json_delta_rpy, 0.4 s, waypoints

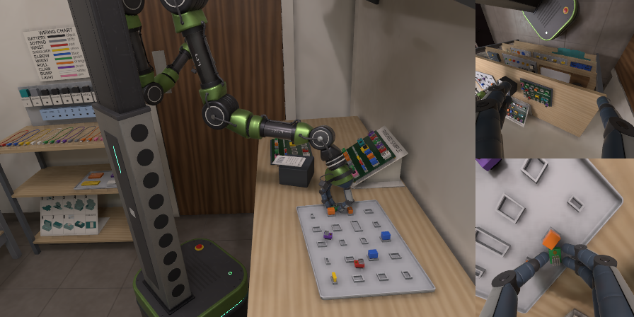R 269 -638 26, 0 7 -100, -3 100 7, 19, tips 0 -17 145, 12 19 147, -12 19 147. L 441 189 270, 0 -48 -88, 68 64 -35, 126, tips 0 75 145, 12 -74 147, -12 -74 147. Base. Camera -517 -1174 679, 54 71 -44, 76 -64 -10

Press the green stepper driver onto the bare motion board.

{"right": {"position": {"x": -0.7, "y": 0.8, "z": -1.2}, "rotation": {"roll": -1.0, "pitch": 0.0, "yaw": 0.0}, "grip": 0.20, "thumb": {"thumb_x": 0.0, "thumb_y": -4.1, "thumb_z": 0.0}, "index": {"index_x": 0.0, "index_y": 2.7, "index_z": 0.0}, "middle": {"middle_x": 0.0, "middle_y": 2.6, "middle_z": 0.0}}, "left": {"position": {"x": 0.0, "y": 0.1, "z": 0.0}}, "base": {"forward": -0.1, "left": -0.1, "turn_left": 0.0}}
